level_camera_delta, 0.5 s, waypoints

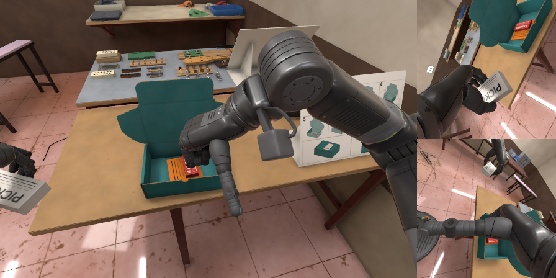R -4 301 230, 1 100 0, -98 1 18, 41, tips 111 -14 64, 20 42 64, 5 42 63, -10 38 59, -22 37 55. L -365 327 208, -25 97 7, -27 0 -96, 53, tips 15 -11 124, 21 -79 126, 5 -79 125, -12 -80 121, -28 -90 109. Base. Head -10 40. Camera 1356, 1 69 72, 100 -1 0

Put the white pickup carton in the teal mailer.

R549496537504511511500t500499500i500500500m500500500r500499500l500500500 L590550586500565500486t500489499i500507499m500504499r500501500l500500500 B500500500 E499500
